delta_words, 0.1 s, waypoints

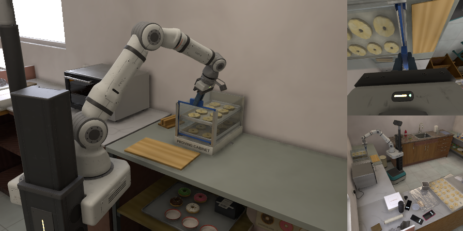R 119 473 1439, -33 92 22, -57 -1 -82, 13. Base. Camera 719, 1 35 94, 100 -2 0

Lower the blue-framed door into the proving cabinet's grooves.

R down 12 near 1 tipaway 0 close 13 B499500500
